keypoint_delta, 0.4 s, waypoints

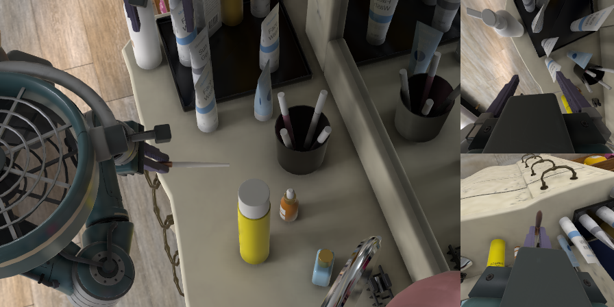R -157 1152 629, 35 90 26, -1 -27 96, 9. L -147 1003 815, 2 100 -3, 100 -3 -6, 80. Camera 1258, -3 87 49, 100 3 0

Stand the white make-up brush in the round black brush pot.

R516456497487488553500483528 L500500500
